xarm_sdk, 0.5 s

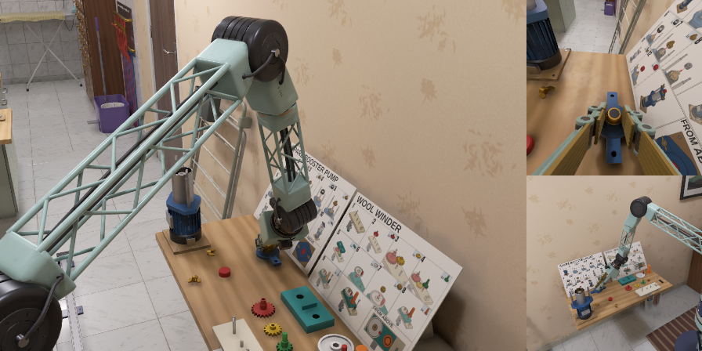R 951 -107 48, 59 41 -69, 57 -82 0, 33. Base. Camera -425 -557 913, 87 29 -40, 32 -95 0
arm.set_servo_cartesian([950.8, -107.4, 47.7, 179.9, -46.0, 34.5])
arm.set_gripper_position(158)
base.move(0.0, 0.0, 0.0)

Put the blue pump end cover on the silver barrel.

arm.set_servo_cartesian([950.8, -104.2, 83.1, 179.9, -46.0, 34.6])
arm.set_gripper_position(118)
